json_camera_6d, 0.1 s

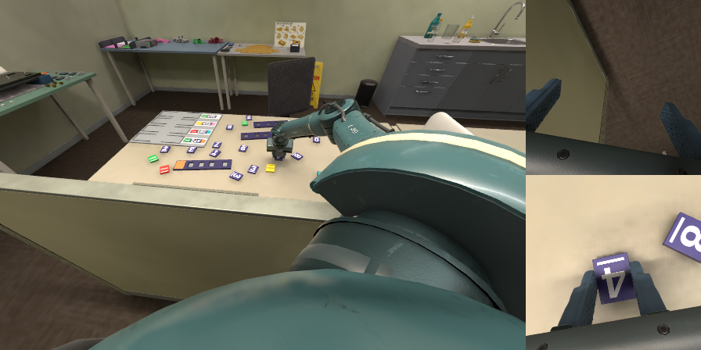R 78 -97 908, 4 34 94, 99 7 -7, 37. L -514 115 207, 0 72 70, -68 51 -52, 110. Base. Head -47 44. Camera 594, 0 -71 -70
{"right": {"position": [0.078, -0.097, 0.908], "rotation": [0.094, -0.938, 0.333, 0.995, 0.074, -0.070], "gripper": 0.037}, "left": {"position": [-0.514, 0.115, 0.207], "rotation": [0.729, 0.479, -0.490, -0.685, 0.509, -0.521], "gripper": 0.110}, "base": [0.000, 0.000, 0.000], "head": [-0.816, 0.774]}

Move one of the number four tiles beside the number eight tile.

{"right": {"position": [0.078, -0.091, 0.916], "rotation": [0.093, -0.939, 0.331, 0.995, 0.075, -0.069], "gripper": 0.000}, "left": {"position": [-0.514, 0.115, 0.207], "rotation": [0.729, 0.479, -0.490, -0.685, 0.509, -0.521], "gripper": 0.110}, "base": [0.000, 0.000, 0.000], "head": [-0.814, 0.774]}
